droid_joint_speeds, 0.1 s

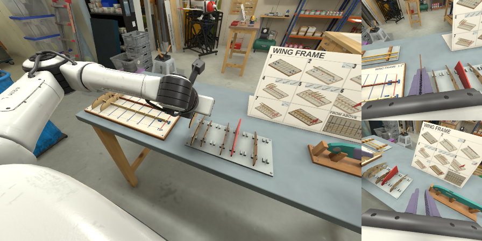R joints 59 79 -40 133 -102 65 27, 480 -242 151, 66 33 -67, 45 -89 0, 20. L joints 92 47 -91 128 -137 85 87, 537 173 89, 75 4 -66, 6 -100 0, 3. Torso joints 326. Base. Head 28 43. Camera 143 39 404, 64 35 -68, 47 -88 0

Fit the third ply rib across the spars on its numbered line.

[0.04, -0.02, 0.02, -0.01, 0.04, 0.05, -0.01, 0.85, 0.27, 0.86, -0.26, 0.16, 0.14, -0.59, -0.41, 1.00, -0.014, 0.000, 0.000, 0.00, 0.00, 0.00]
